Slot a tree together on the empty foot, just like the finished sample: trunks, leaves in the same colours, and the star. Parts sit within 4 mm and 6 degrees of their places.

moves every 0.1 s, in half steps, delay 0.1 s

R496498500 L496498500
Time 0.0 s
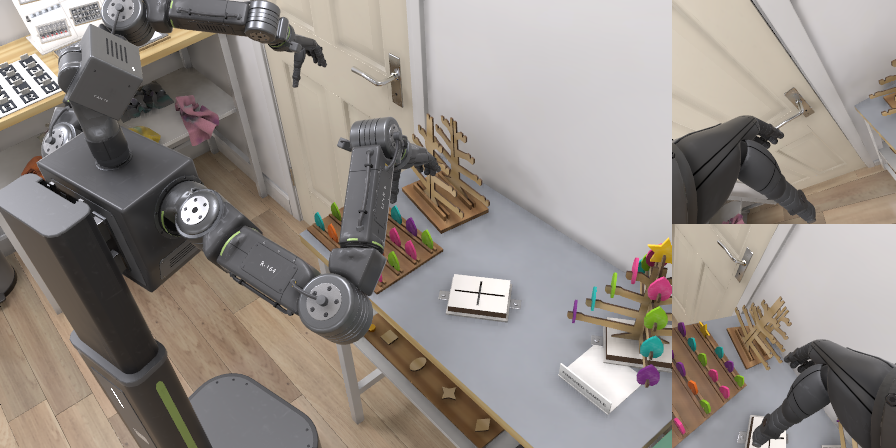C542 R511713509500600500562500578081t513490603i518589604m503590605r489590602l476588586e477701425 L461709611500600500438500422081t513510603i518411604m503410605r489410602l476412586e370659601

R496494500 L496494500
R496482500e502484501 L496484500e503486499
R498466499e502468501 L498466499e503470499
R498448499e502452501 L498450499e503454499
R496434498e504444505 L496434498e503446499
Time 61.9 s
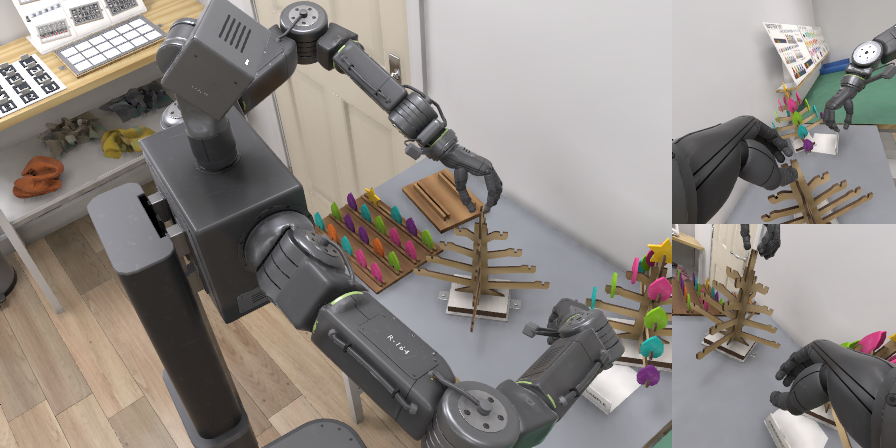C542 R566745438478595520538489592014t512528604i518555605m504555605r490561602l477563592e518681358 L541713490508590457403517517014t511473605i518446606m504445605r490439602l477437592e466660567

L437496584491470500500
L431534597488462501500
L432558595487456500500
L435570588486454501500
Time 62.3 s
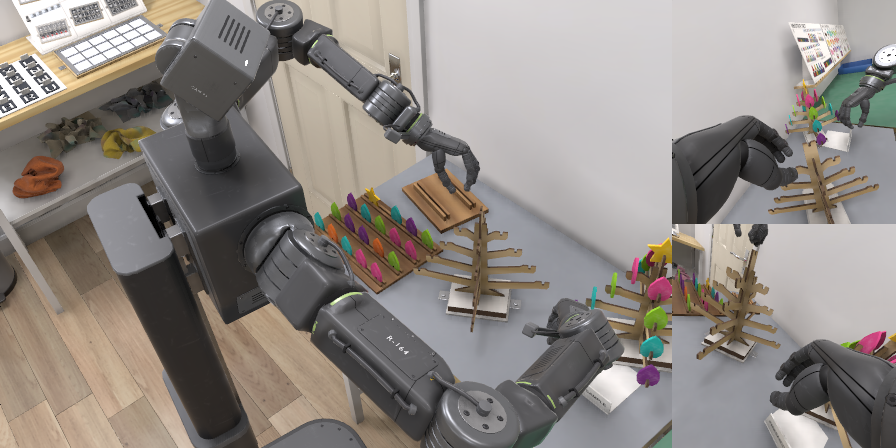C542 R566745438478595520538489592014t512528604i518555605m504555605r490561602l477563592e518681358 L533713503515588454402517501014t511473605i518446606m504445605r490439602l477437592e454662576

L439576581487452500500e406586532
L441576577487452500500
L442578576487452500500
L442578576487452500500
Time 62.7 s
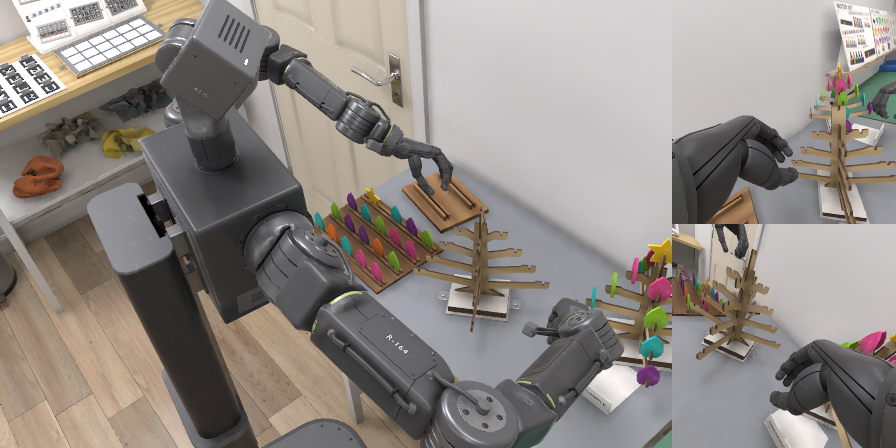C542 R566745438478595520538489592014t512528604i518555605m504555605r490561602l477563592e518681358 L523726517529584453406516471014t511473605i518446606m504445605r490439602l477437592e434679583

L441578577486452501500
L439580581487454500500
L438580583488456501500
L440576579488460501500e423524496
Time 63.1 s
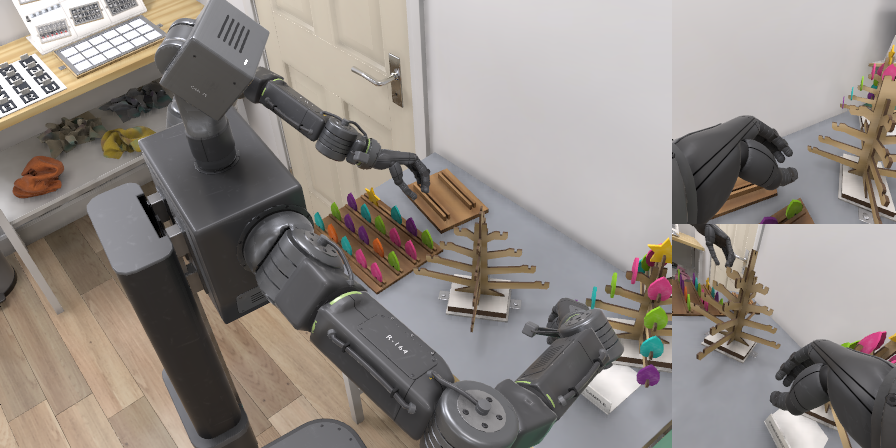C542 R566745438478595520538489592014t512528604i518555605m504555605r490561602l477563592e518681358 L515737529539580455415513449014t511473605i518446606m504445605r490439602l477437592e423687583

L443570574491468500500e435512495
L450560564494478499500
L458550557497486501500
L467540546
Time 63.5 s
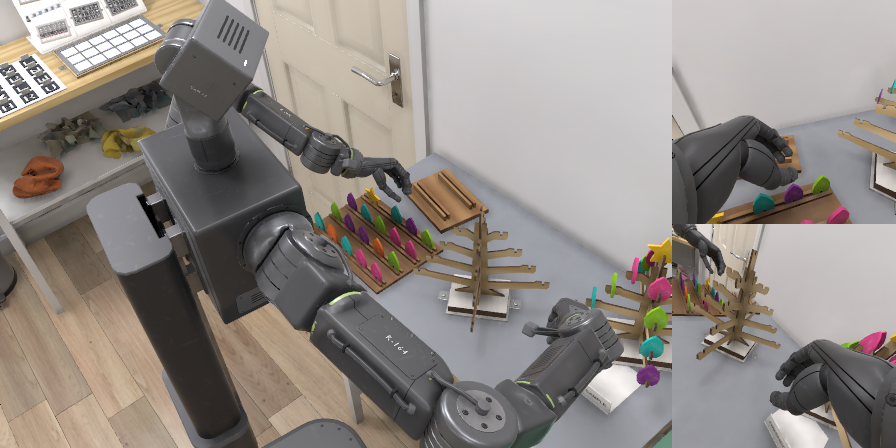C542 R566745438478595520538489592014t512528604i518555605m504555605r490561602l477563592e518681359 L507748540547578459425510435014t511473605i518446606m504445605r490439602l477437592e411690582

L474530536
L482518522
hold
hold
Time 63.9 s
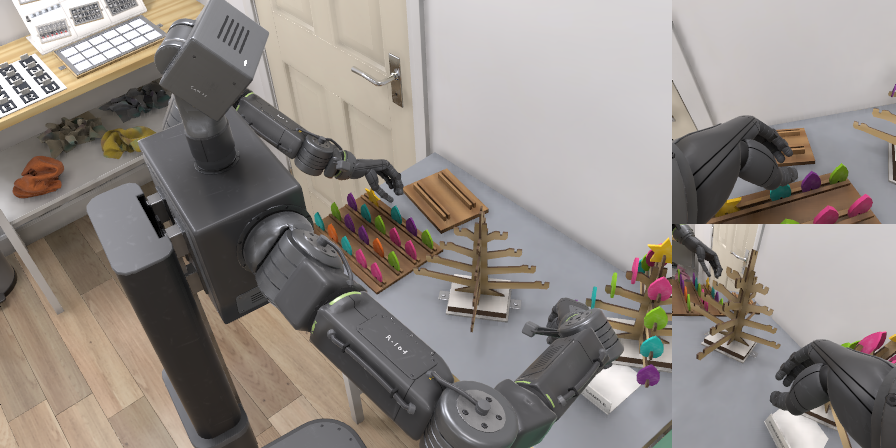C542 R566745438478595520538489592014t512528604i518555605m504555605r490561602l477563592e518681359 L503752546547578459426510433014t511473605i518446606m504445605r490439602l477437592e406689582

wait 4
L501498498
hold
hold
hold
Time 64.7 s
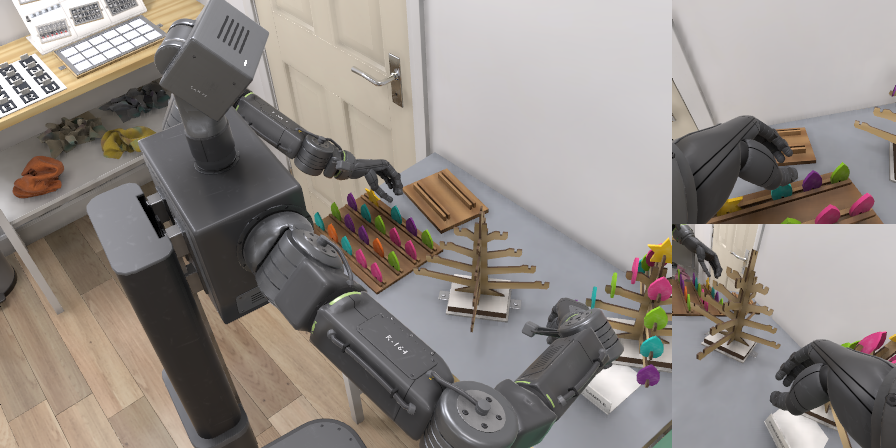C542 R566745438478595520538489592014t512528604i518555605m504555605r490561602l477563592e518681359 L503753546547579460426510433014t511473605i518446606m504445605r490439602l477437592e406689582

hold
L506514492
L515530485498500499500
L523548478
L529560475499500497500
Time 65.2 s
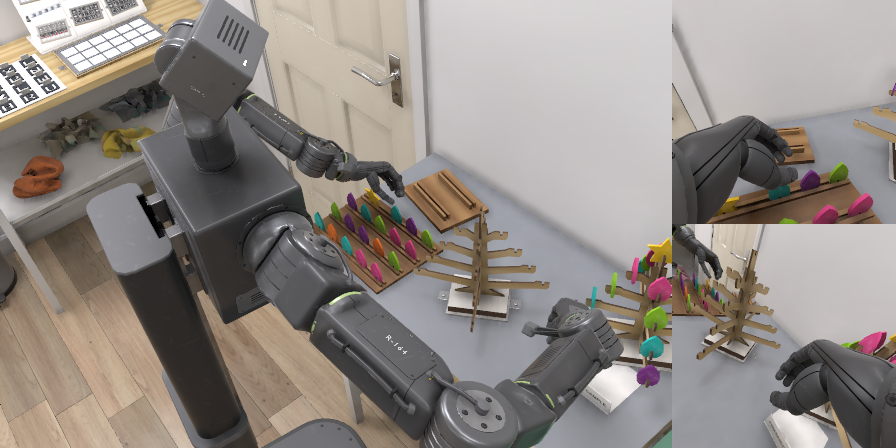C542 R566745438478595520538489592014t512528604i518555605m504555605r490561602l477563592e518681359 L504754545547578459426510433014t511473605i518446606m504445605r490439602l477437592e408691582

L527564476
L520562479
L515550485
L507538490e523524490
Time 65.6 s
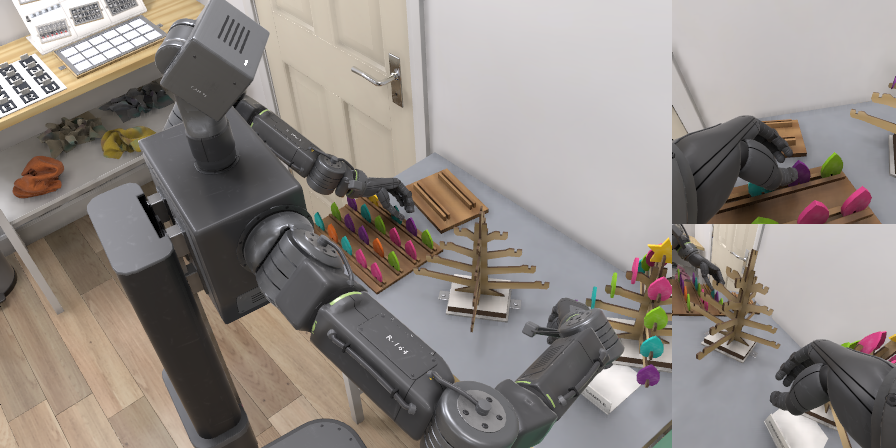C542 R566745438478595520538489592014t512528604i518555605m504555605r490561602l477563592e518681359 L509764541548578459426510433014t511473605i518446606m504445605r490439602l477437592e414699579

L503524495
hold
hold
hold
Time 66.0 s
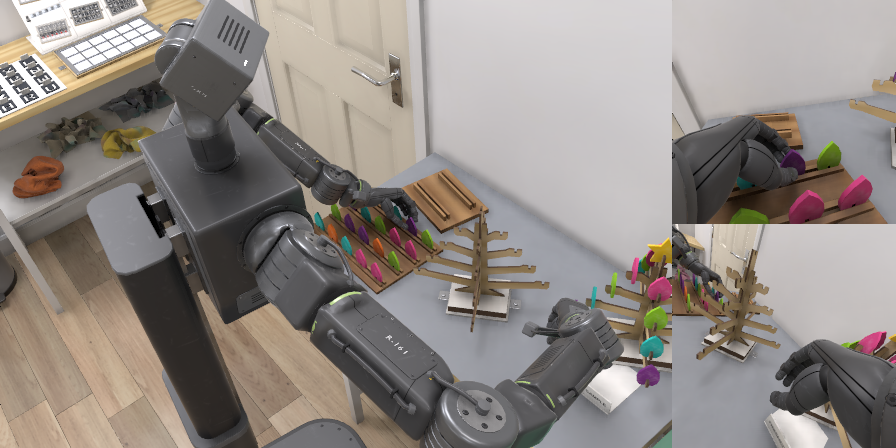C542 R566745438478595520538489592014t512528604i518555605m504555605r490561602l477563592e518681359 L510769540548578459426510433014t511473605i518446606m504445605r490439602l477437592e416702578

L497498501
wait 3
Lt501493499i500506500m500507501
hold
Li500507500m500507500
hold
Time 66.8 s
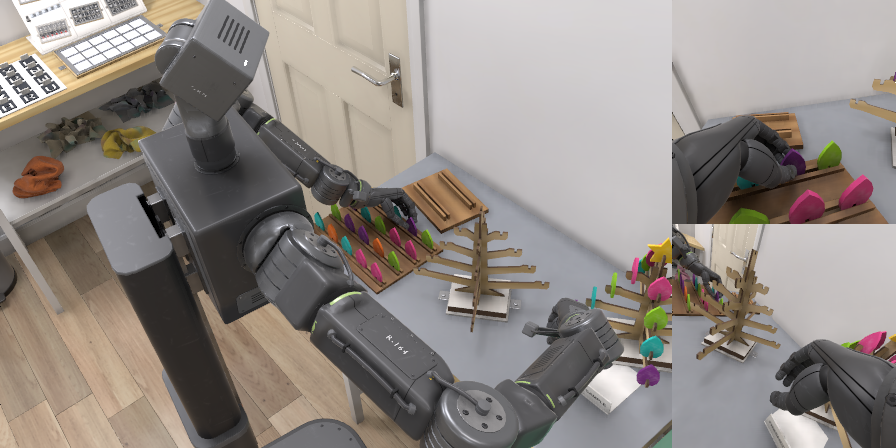C542 R566745438478595520538489592014t512528604i518555605m504555605r490561602l477563592e518681359 L510769540548578459426510433005t512468604i518450606m504450606r490439602l477437592e416702578

Lt500498500
Lt500496499i500502498m500503498
Lt500494499i500500499
Lt500493497m500504497
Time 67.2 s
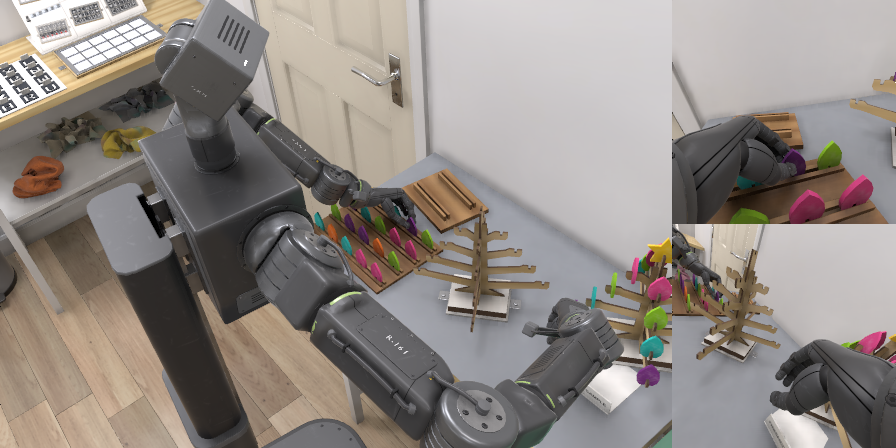C542 R566745438478595520538489592014t512528604i518555605m504555605r490561602l477563592e518681359 L510769540548578459426510433002t512467604i518453606m503453606r490439602l477437592e416702578

Lt500491497i499502499
Lt500492496i499504499m500505498
Lt501491496i499505499m500506498
hold
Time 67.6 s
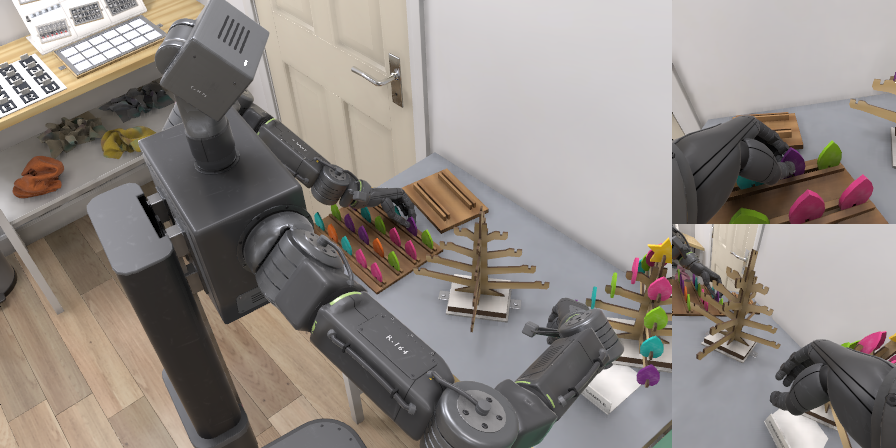C542 R566745438478595520538489592014t512528604i518555605m504555605r490561602l477563592e518681359 L510769540548578459426510433000t512465604i517452605m503452605r490439602l477437592e416702578

hold
L498496499
L498492499
L500488500
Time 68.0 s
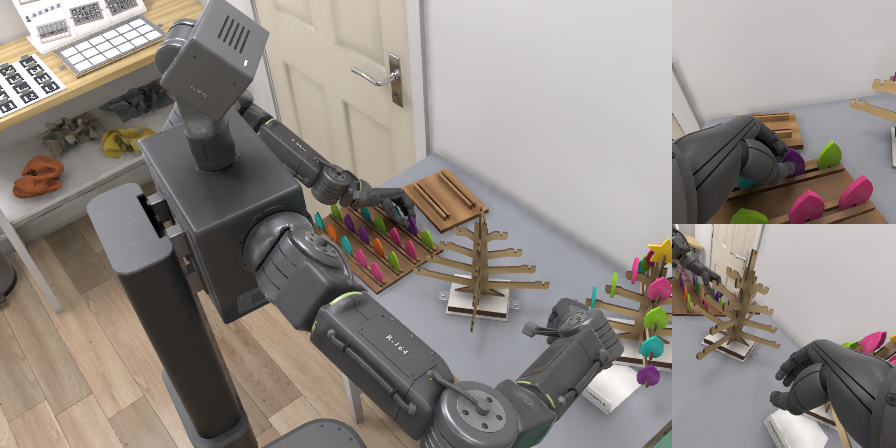C542 R566745438478595520538489592014t512528604i518555605m504555605r490561602l477563592e518681359 L510769540548578459426510433000t512465603i517452606m503453605r490439602l477437592e416702578

L500484500
L502482501
L507476499
L524460497499504497500t499500500i501502499m501500500
